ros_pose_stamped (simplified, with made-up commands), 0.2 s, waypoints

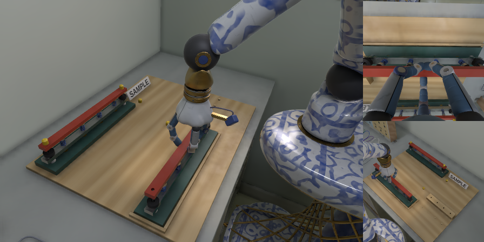R 383 279 106, 0 2 -100, 49 87 2, 12, tips 0 -4 145, 5 4 146, -28 16 146. Base. Camera 217 749 564, 31 -73 -61, -90 -43 6
pose: {position: {x: 0.3826, y: 0.2790, z: 0.1064}, orientation: {x: -0.253, y: -0.967, z: -0.010, w: 0.003}}
gripper: {position: 0.0125}
thumb: {thumb_x: 0.0000, thumb_y: -0.0039, thumb_z: 0.1455}
index: {index_x: 0.0048, index_y: 0.0042, index_z: 0.1455}
middle: {middle_x: -0.0279, middle_y: 0.0164, middle_z: 0.1456}
base: {forward: 0.0000, left: 0.0000, turn_left: 0.000}

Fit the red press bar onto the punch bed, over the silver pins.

pose: {position: {x: 0.3826, y: 0.2792, z: 0.1031}, orientation: {x: -0.253, y: -0.967, z: -0.010, w: 0.002}}
gripper: {position: 0.0291}
thumb: {thumb_x: 0.0000, thumb_y: 0.0247, thumb_z: 0.1228}
index: {index_x: -0.0280, index_y: -0.0159, index_z: 0.1107}
middle: {middle_x: 0.0100, middle_y: -0.0053, middle_z: 0.1217}
base: {forward: 0.0000, left: 0.0001, turn_left: 0.000}
